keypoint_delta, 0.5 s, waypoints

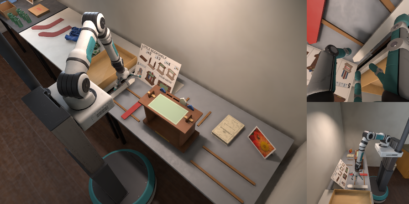R -331 1228 1164, 4 97 23, -45 -19 87, 64, tips 0 -40 147, 112 -36 130, 24 33 147, -23 32 146, -111 -36 131. Base. Camera 1365, -7 79 60, 100 9 0

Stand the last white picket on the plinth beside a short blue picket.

R426580541512491462473523426t500501500i501499499m499499500r500500500l498499498 B500500500
